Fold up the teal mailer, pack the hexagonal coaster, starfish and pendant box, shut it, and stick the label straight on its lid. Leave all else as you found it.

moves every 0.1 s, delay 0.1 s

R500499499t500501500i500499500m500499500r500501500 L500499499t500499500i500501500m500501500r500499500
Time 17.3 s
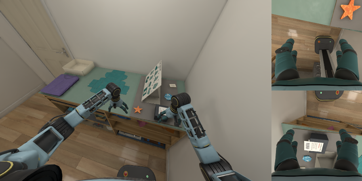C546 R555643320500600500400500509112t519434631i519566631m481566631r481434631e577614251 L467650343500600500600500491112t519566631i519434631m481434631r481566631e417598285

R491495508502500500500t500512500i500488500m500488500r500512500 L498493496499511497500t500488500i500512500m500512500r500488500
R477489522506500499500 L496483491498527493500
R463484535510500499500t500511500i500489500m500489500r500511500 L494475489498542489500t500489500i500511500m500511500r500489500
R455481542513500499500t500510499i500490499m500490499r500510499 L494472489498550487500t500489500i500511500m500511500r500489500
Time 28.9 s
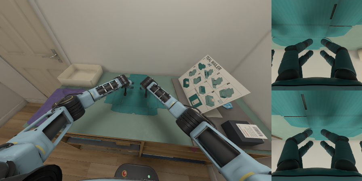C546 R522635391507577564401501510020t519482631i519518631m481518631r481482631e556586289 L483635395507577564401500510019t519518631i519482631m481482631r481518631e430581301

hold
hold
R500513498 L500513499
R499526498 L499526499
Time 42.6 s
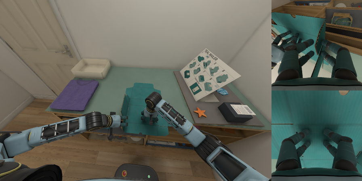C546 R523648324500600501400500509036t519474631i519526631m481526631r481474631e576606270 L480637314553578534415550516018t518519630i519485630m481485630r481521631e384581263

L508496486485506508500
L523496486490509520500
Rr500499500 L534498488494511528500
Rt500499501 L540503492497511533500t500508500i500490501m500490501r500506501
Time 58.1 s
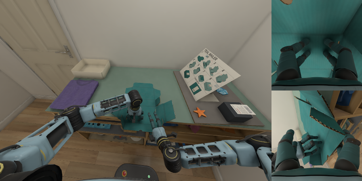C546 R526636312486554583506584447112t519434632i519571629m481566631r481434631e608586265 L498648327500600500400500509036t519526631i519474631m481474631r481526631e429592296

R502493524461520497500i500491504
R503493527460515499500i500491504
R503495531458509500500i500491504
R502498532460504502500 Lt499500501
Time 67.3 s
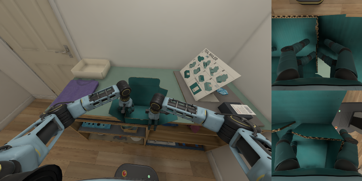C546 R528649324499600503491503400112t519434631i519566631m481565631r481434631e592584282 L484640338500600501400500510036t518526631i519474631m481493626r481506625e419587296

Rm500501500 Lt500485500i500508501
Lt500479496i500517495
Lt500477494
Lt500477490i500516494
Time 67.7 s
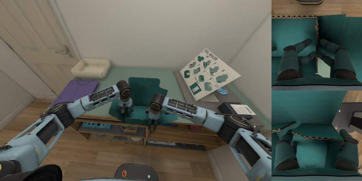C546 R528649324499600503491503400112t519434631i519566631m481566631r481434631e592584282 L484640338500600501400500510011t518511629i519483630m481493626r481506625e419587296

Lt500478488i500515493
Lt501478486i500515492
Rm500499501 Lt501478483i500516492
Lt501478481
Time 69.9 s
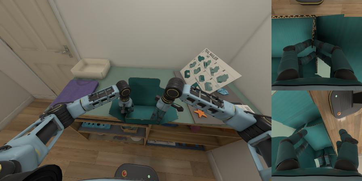C546 R536619322489599509445502416077t519470630i519563632m481564632r481470631e605576275 L484640337501600501401501510000t519496623i519483628m481493626r481506625e419587295

R537488495503542513500i500496497m500495497
R544495493502540515500i500493499m500492499
R551502492501539516500i500491499m500490499
R556506492501538516500i500489499m500488500
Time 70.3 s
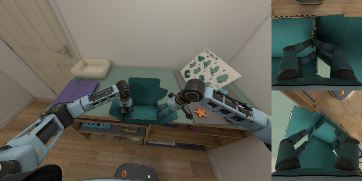C546 R547614321481596521413494452067t519469631i519552632m481552631r481469631e616572262 L484640337501600501401501510000t519496623i519483628m481493626r481506625e419587295

R557510492501536516500i500489499m500488500
R556514492501533515500i500488500m500488500
R551521493501526513500i500488500m500488500
R546528494501520511500t500511498i500483499m500484498r500517496
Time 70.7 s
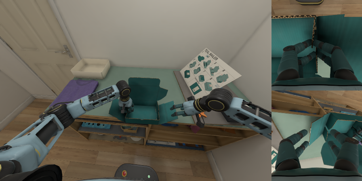C546 R565617319474591531403476491056t519469631i519541631m481539631r481469631e626562241 L483640337501600501401501510000t519496623i519483628m481493626r481506625e419587295

R538538495501512509500t500500501i500496500m500496500r500500501
R528545496501506507500t500505500i500490499m500490499r500508499
R513547497501502506500t500494501i500502500m500503500r500492501
R498543499501500508500m500502500
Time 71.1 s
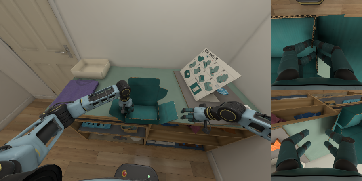C546 R579628318470588537407465508041t519472631i519530631m481529631r481475631e628556232 L483640337501600501401501510000t519496623i519483628m481493626r481506625e419587295

R482531501501499513500
R469517503501500518500
R460500505502500522500
R457487507502500525500
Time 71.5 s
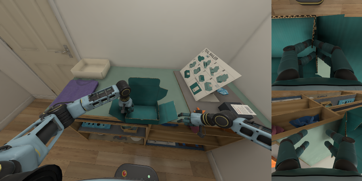C546 R575640318458583538412452508046t519469631i519531631m481530631r481470631e627561234 L483640337501600501401501510000t519496623i519483628m481493626r481506625e419587295

R458479510502499526500
R461477513501499524500
R463479515500498521500
R465483516499496518500
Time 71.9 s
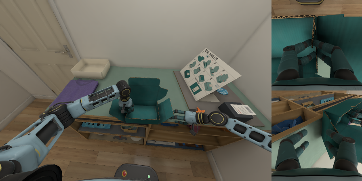C546 R561634321437567539429430506046t519469631i519531631m481530631r481469631e626566237 L483640337501600501401501510000t519496623i519483628m481493626r481506625e419587295

R466488516498495515500e490523521
R466492517497493511500i500500501
R466497517495492505500i500501501
R467500516493491498500
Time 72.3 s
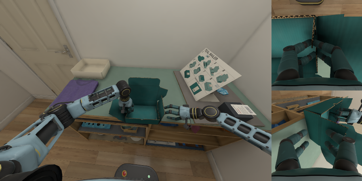C546 R550630327424555534443418505046t519469631i519530631m481530631r481469631e623574243 L483640337501600501401501510000t519496623i519483628m481493626r481506625e419587295

R469503513490490488500
R471505510489490478500
R475508507488491468500i500503501
R480510505488493461500i500504501
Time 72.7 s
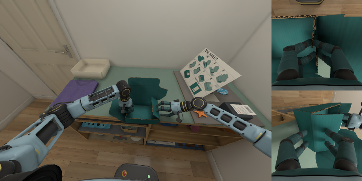C546 R539630331425564519436423506044t519469631i519529631m481531631r481469631e617578256 L483640337501600501400500510000t519496623i519483628m481493626r481506625e418587295

R485512504490495457500
R488513503492497455500
R491517502494499454500t500501500e453490553
R493518501496500455500i500501500e450490548
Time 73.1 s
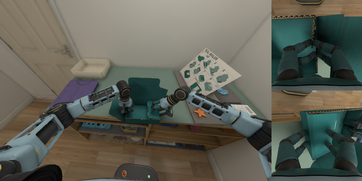C546 R534635332459591504409459507048t519468631i519532632m481531631r481468631e607576273 L483640337501600501400501510000t519496623i519483628m481493626r481506625e419587295

R497514501498501467500t500502500m500501501r500501501
Ri500500499
Ri500499499
Rt500502500r500501500
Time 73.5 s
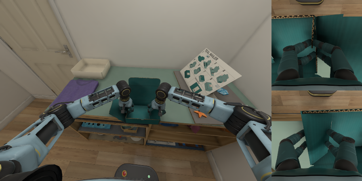C546 R534640332498600500400498508049t519468631i519533632m481531631r481468631e595574285 L484640337501600501400501510000t519496623i519483628m481493626r481506625e419587295

Ri500498500
hold
R501502500500500499500i500495500r500506500
R503504501500500497500t500500499i500499500
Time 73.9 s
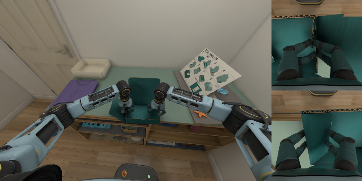C546 R534640332499600500400499508047t519469631i519532631m481532631r481469631e594574285 L484640337501600501400501510000t519496623i519483628m481493626r481506625e419587295

R505507502500499495500t500501500i500498500m500498500r500502500
R506508502500499494500t500506499i500491498m500490498r500509498
R506509502499498494500
R506508502499499494500t500506499i500491499m500490498r500508498
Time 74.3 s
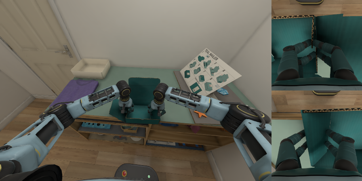C546 R535641333504600500400504507041t519472631i519529631m481529631r481474631e593574286 L484640337501600501400501510000t519496623i519483628m481493626r481506625e419587295

R506506502500499495500
R504504501t500502500
Rt500504500i500494499m500493499r500506499
R502501500500500499500t500504500i500494499m500493499
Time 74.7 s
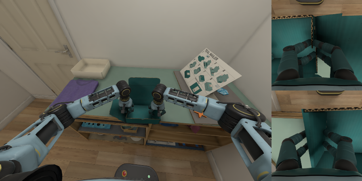C546 R537643334509600500401509506031t519476630i519523630m481524630r481479630e591574287 L484640337501600501400501510000t519496622i519483628m481493626r481506625e419587295

Rt500504500i500494499m500493499r500506499
Rt500503500i500493499m500493499r500506499
R500499499t500505499i500491498m500491498r500509498
Rt500506499i500491498m500490498r500510498
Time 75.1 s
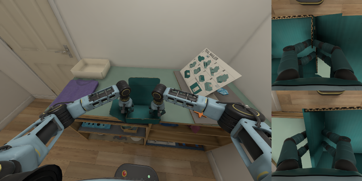C546 R537644334510600499401510506023t519480630i519519630m481520630r481482630e590574287 L484640337501600501400501510000t519496623i519483628m481493626r481506625e419587295

Rt500507498i500490497m500489497r500511497
R500500499t500507498i500489497m500488497r500513496 L500500499500500500500
Rt500508498i500488496m500487496r500514495
Rt500509497i500488495m500486495r500515494
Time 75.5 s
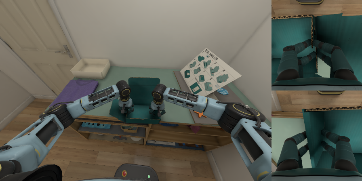C546 R537644334510600500401510506020t519481630i519517630m481518630r481483630e590574287 L483640337501600501400501510000t519496623i519483628m481493626r481507625e419587295

Ri500487495m500486495r500516494
Rt500510496i500486494m500485494r500518493
Rt500511496i500485494m500483493r500519492 Lt499490496
L500501499499500501500t498485492
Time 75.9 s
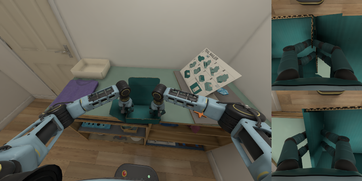C546 R537644334510600500401510506019t519482630i519517629m481518630r481483630e590574287 L484640337501600501401501510000t519496623i519483628m481493626r481507625e418587295

R499499499t500512495i500483493m500481492r500520491 L500502499499500502500t497483491
R500500499500500498500t500512495i500483492m500481492r500521490 Lt498481487
R501500499i500485493r500520490 Lt499479482
R501500499499499497500t500509496i500487494m500485493r500519491 Lt500480483i500523490
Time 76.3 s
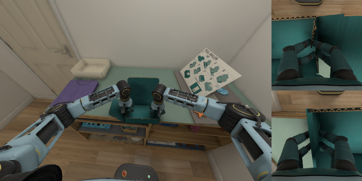C546 R537644334511599500401511506008t519487628i519511627m481511628r481488628e590574287 L483640337500600500401500510000t517494625i519481629m481493626r481507625e419587295

R502500500499499497500t500509496r500519490 L500502499
R502499499500500496500t500509496i500487494m500486493r500519490 L500502499
R502500499500500497500t500510496i500486493m500484492r500520489
R503499499500500497500i500485492m500483491r500521488 L500502499
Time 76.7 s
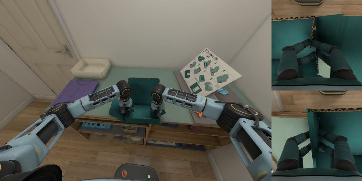C546 R538644334514599499401514506005t519489627i519509627m481510627r481490628e590574287 L484640337500600500401500510000t517493624i519480629m481493626r481507625e419587295

Rt500511495i500484492m500482490r500522488
R502499499500500498500i500483491m500481490r500523487
R502500499t500512494i500482490m500480489r500524486
R502500499500500500500t500513494i500481490m500479488r500525485
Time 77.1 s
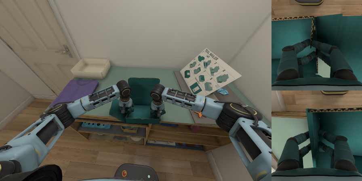C546 R539644334516599499401516506004t519489627i519509627m481510627r481490628e589574288 L484640337500600500400500510000t517493624i519480629m481493626r481507625e419587295

R502500499500500502500t500513493i500480489m500478487r500526484
R502499499500500506500t500514493i500479488m500477486r500526483
R503499499501500510500t500515492i500478487m500476485r500527482
R504498499501500513500i500477486m500475484r500528481
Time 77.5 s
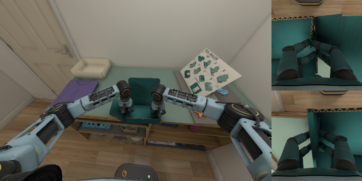C546 R539644334513599499401513506004t519489627i519509627m481510627r481490628e590574287 L484640337500600500400500510000t517493624i519480629m481493626r481507625e419587295

R504498499501500516500t500516491i500476485m500474483r500529480
R504498499501500517500i500475484m500473482r500529479
R504498500501500516500t500516491i500474483m500472481r500530479
R503498499501500511500
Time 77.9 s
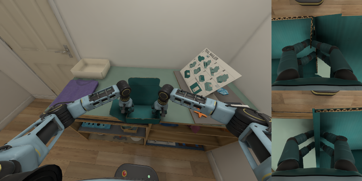C546 R540644334496600500400496506003t519490627i519510627m481510628r481491627e596575283 L484640337500600500400500510000t517493624i519480629m481493626r481507625e419587295

hold
Rt500515492i500472482m500470479r500528480
hold
hold
R501499499500500502500
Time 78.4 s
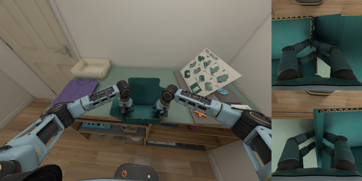C546 R540643334489599501401489506003t519491626i519510628m481511628r481492627e600575280 L484640337500600500400500510000t517492624i519480629m481493626r481507625e419587295

R501499499500500504500
R501499499500500505500
R502498499500500506500
R502498499500500506500t500514493i500472481m500469478r500528481
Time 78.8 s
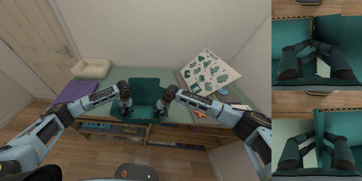C546 R540643334486599501401486506003t519491626i519510628m481511628r481492626e601576279 L484640337500600500400500510000t517492624i519480629m481493626r481507625e419587295

R502498500501500505500
R501498500
hold
R501499499500500501500
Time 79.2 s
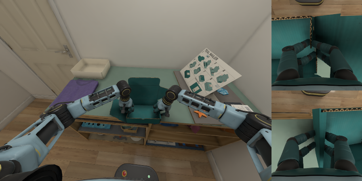C546 R540643334480598501402480506003t519491626i519510628m481511628r481492626e602576278 L484640337500600500400500510000t517492624i519480629m481493626r481507625e419587295

hold
hold
R498498499500500498500t500510496i500477486m500475484r500521487
R496498499500500495500t500503499i500492497m500491496r500508497
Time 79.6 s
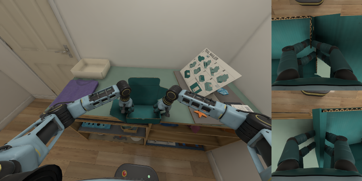C546 R540643334480598501402480506003t519491626i519510628m481511628r481492626e603576277 L484640337500600500400500510000t517492624i519480629m481493626r481507625e419587295

R494497499500499493500t500499500i500501500m500501500r500499500
R493497500500499492500t500497500i500503500m500503500r500497500
R492497500499500491500t500496500i500505500m500505500r500496500
R491498500499500491500t500489502i500512501m500512501r500489502
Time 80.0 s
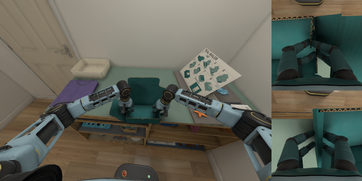C546 R539643334489599501401489505011t519487627i519513628m481514629r481487627e599575281 L483640337500600500400500510000t517492624i519480629m481493626r481507625e419587295

R492498500499500491500t500486503i500512502m500511502r500486503
R493497500500500491500t500485504r500485503
Rt500492502m500505501
Rt500499501i500503501r500497501
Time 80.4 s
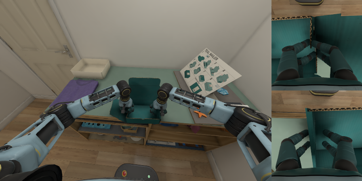C546 R537642334498600500400498506036t519472631i519524630m481524630r481474630e596575283 L484640337500600500400500510000t517492624i519480629m481493626r481507625e419587295

R499499499t500503500r500501500
R499499499500500499500
Rr500502500
hold
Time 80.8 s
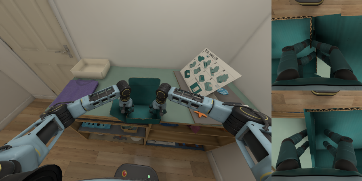C546 R537642334500600500400500506036t519474631i519526631m481525631r481473631e594575284 L484640337500600500400500510000t517492624i519480629m481493626r481507625e419587295

hold
hold
hold
R500500498
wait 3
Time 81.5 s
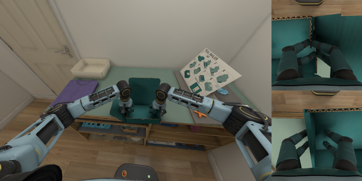C546 R537642334500600500400500506036t519474631i519526631m481526631r481474631e594575284 L484640337500600500400500510000t517492624i519480629m481493626r481507625e419587295

R500501499500500498500t500505500i500496500m500496500r500504500
R500502499500500496500
R500503499500500495500i500496500r500504500
R500503500500500494500t500499500i500496500m500496500r500504500
R500503500500500494500t500499500i500496500m500496500r500504500
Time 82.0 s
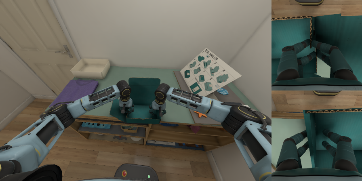C546 R537643333503600500400503506029t519478631i519522631m481522631r481477631e593575285 L484640337500600500400500510000t517492624i519480629m481493626r481507625e419587295

R500502499500500494500i500496500r500504500
R501501499499500495500i500496500m500496500r500499500
R501501499499500496500i500496500
R502501499500500497500i500496500m500496500
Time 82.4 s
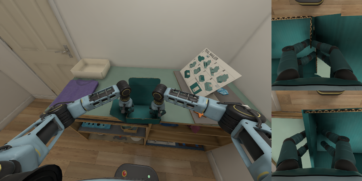C546 R537643333510599500401510506026t519477631i519518631m481518630r481480631e591575287 L484640337500600500400500510000t517492624i519480629m481493626r481507625e419587295

R502501499500500497500i500496500
R503500499500500497500i500496500m500496500
R502500499500500497500i500496500
R502500499500500497500i500499500m500496500
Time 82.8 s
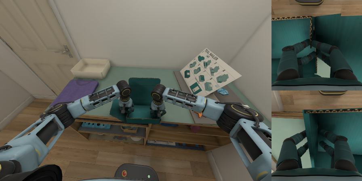C546 R538644333514599499401514506021t519477631i519514631m481515630r481478631e590575287 L484640337500600500400500510000t517492624i519480629m481493626r481507625e419587295

R501500499500500497500i500502500
R501500499m500496500
hold
R501500499500500501500m500496500
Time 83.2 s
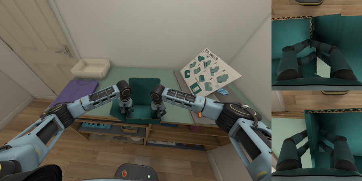C546 R539644333517599499402517506021t519477631i519514631m481511631r481478631e589574288 L484640337500600500400500510000t517492624i519480629m481493626r481507625e419587295

R501499499500500503500t500511497i500484494m500486494r500516495
R502499499500500506500t500522491i500469483m500471482r500532485e509497496
R503499499501500510500t500529486i500461472m500462470r500541475
R504498500501500513500t500521489i500469476r500535477
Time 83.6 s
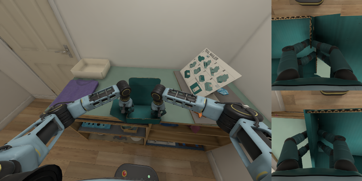C546 R539644333514599499401514506005t519485629i519506628m481507630r481486629e590574287 L484640337500600500400500510000t517492624i519480629m481493626r481507625e419587295

R504498499501500515500m500466472
R504498499501500516500r500533478
R504498499501500516500
R503498500501500512500
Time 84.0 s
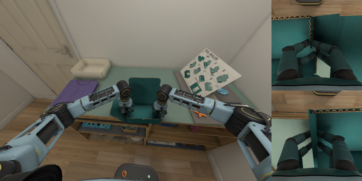C546 R539644333496600500400496506003t519487628i519505628m481506629r481487628e598575282 L484640337500600500400500510000t517492624i519480629m481493626r481507625e419587295

hold
Rt500518491i500468474m500465471r500532479
R501499499
hold
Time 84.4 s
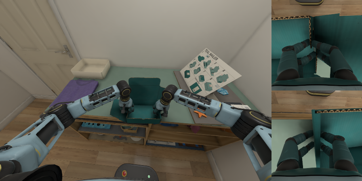C546 R540644333489599501401489506003t519487627i519506628m481507630r481488628e600575280 L484640337500600500400500510000t517492624i519480629m481493626r481507625e419587295

hold
R501499499500500502500
R502499499500500504500
R502498499501500505500
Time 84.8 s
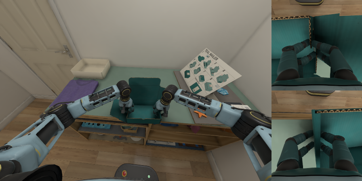C546 R540644333488599500401488506003t519487627i519506628m481507630r481488628e600575280 L484640337500600500400500510000t517492624i519480629m481493626r481507625e419587295

R502498499501500506500
R503498499501500506500
R503498499500500505500t500517492i500467473m500464470r500531480
R502498500500500504500
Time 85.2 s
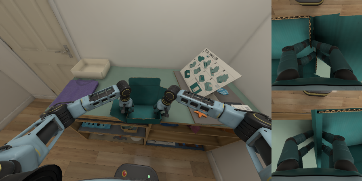C546 R540643333483598501402483506003t519487627i519506628m481507630r481488627e602576278 L484640337500600500400500510000t517492624i519480629m481493626r481507625e419587295

hold
hold
hold
R499498499500500498500t500512495i500473480m500470478r500524487
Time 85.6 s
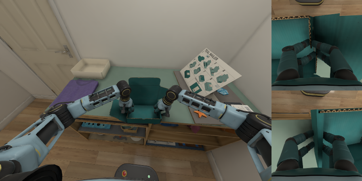C546 R540643333480598501402480506003t519487627i519506629m481507630r481489627e603576277 L484640337500600500400500510000t517492624i519480629m481493626r481507625e419587295

R497498499500500495500t500504499i500490495m500489495r500509497
R495497499500499492500t500499500i500501500m500501500r500499500
R493497500500499491500t500497500i500503500m500503500r500497500
R492497500500500491500t500495500i500505500m500505500r500496500
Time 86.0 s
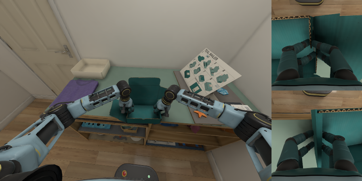C546 R540643333484599501401484506005t519486627i519507629m481508631r481487628e601575279 L484640337500600500400500510000t517492624i519480629m481493626r481507625e419587295

R492498500500500491500t500489502i500517501m500518500r500489502
R492498500500500491500t500486503m500516500r500487502
R493497500500500491500t500486503r500487502
Rt500494502i500506501r500492501
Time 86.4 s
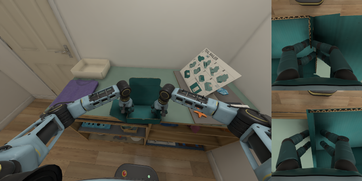C546 R538642334495600500400494506028t519475629i519519630m481520631r481477630e597575283 L484640337500600500400500510000t517492624i519480629m481493626r481507625e419587295

Rt500503501i500503501r500500501
hold
hold
Rm500500501r500502500
